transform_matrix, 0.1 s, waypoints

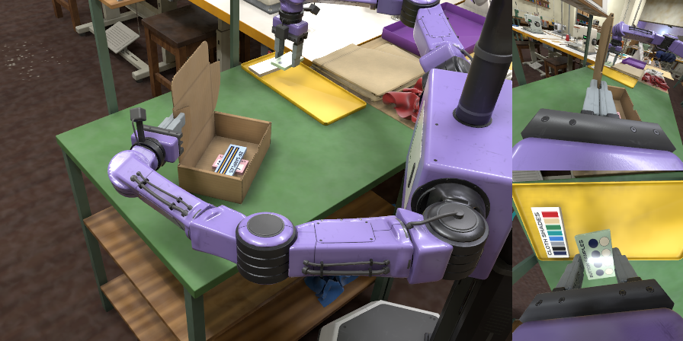R 497 -526 95, 1 0 -100, -89 45 -1, 53. L 635 -13 187, -6 -100 -5, -100 6 3, 5. Base. Camera 226 894 884, 18 -74 -65, -96 -26 3
right matrix: -0.454 -0.891 0.011 0.497 -0.891 0.454 -0.002 -0.526 -0.003 -0.011 -1.000 0.095; gripper: 0.053
left matrix: 0.024 -0.998 -0.057 0.635 -0.055 0.056 -0.997 -0.013 0.998 0.027 -0.053 0.187; gripper: 0.005
base: 0.000 0.000 0.000

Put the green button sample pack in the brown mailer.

right matrix: -0.361 -0.933 0.004 0.502 -0.933 0.361 0.003 -0.413 -0.005 -0.003 -1.000 0.109; gripper: 0.043
left matrix: 0.024 -0.998 -0.056 0.636 -0.064 0.054 -0.997 -0.013 0.998 0.028 -0.062 0.182; gripper: 0.000
